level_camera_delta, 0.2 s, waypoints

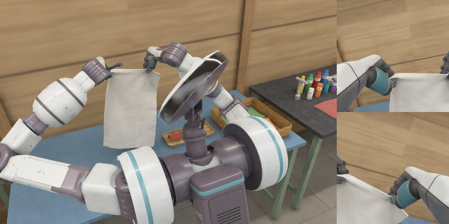R -128 539 1231, -43 84 33, -20 -44 87, 0, tips 19 49 153, 31 61 154, 6 63 154. L -307 539 1155, 13 81 57, 50 44 -75, 0, tips 29 -62 147, 30 -84 155, 8 -64 156. Base. Camera 1898, -2 55 84, 100 4 0

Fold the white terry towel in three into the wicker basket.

R500501499500500499500t507533485i498479490m501488493 L499501499500500500501t496485491i500501499m498515492 B500500500
